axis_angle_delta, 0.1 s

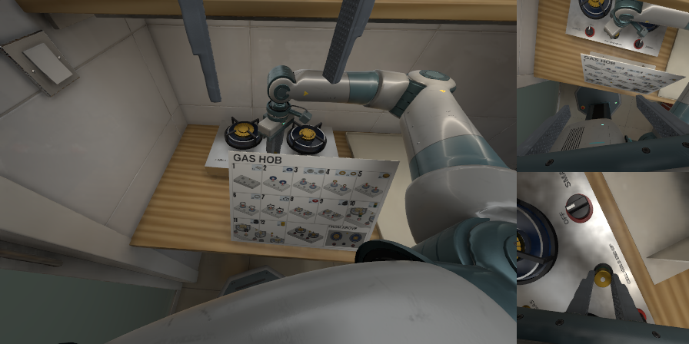R 535 -197 106, 0 0 -100, -55 84 0, 32. L 310 -95 495, -1 -1 -100, 0 -100 1, 128. Base. Camera 127 -22 584, 57 -16 -80, -27 -96 0

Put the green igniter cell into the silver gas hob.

right position: 0.0 -0.1 -1.2; rotation: 0.36 -0.93 0.07 0.1; gripper: 1.9
left position: 0.0 0.0 0.0
base: 0.0 0.0 0.0
